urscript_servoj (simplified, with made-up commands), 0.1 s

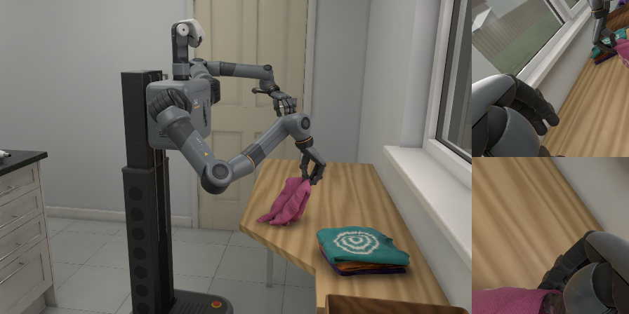R joints 37 23 -37 107 33 -99 31, 544 -38 151, -25 -11 -96, 88 38 -27, 0, tips 14 45 121, 24 56 125, 6 58 126, -13 49 121. L joints 87 140 -94 117 158 -55 -70, 391 452 307, 25 -23 -94, -69 64 -34, 35, tips 16 -21 124, 26 -73 125, 6 -73 125, -15 -73 121. Torso joints 679. Base. Camera 626 -1461 614, -23 94 -26, 97 24 0
right: servoj([0.6504, 0.3953, -0.6510, 1.8683, 0.5775, -1.7199, 0.5490])
right: rq_move(255)
right: set_thumb([0.014, 0.045, 0.121])
right: set_index([0.024, 0.056, 0.125])
right: set_middle([0.006, 0.058, 0.126])
right: set_ring([-0.013, 0.049, 0.121])
left: servoj([1.5165, 2.4473, -1.6406, 2.0356, 2.7569, -0.9620, -1.2270])
left: rq_move(161)
left: set_thumb([0.016, -0.021, 0.124])
left: set_index([0.026, -0.073, 0.125])
left: set_middle([0.006, -0.073, 0.125])
left: set_ring([-0.015, -0.073, 0.121])
set_torso([0.679])
set_base([0.000, 0.000, 0.0000])

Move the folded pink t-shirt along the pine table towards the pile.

right: servoj([0.6573, 0.3888, -0.6540, 1.8412, 0.5780, -1.7099, 0.5488])
right: set_thumb([0.022, 0.075, 0.103])
right: set_index([0.022, 0.031, 0.113])
right: set_middle([0.006, 0.043, 0.119])
left: set_thumb([0.017, -0.021, 0.124])
left: set_middle([0.006, -0.072, 0.124])
set_base([0.000, 0.000, 0.0002])
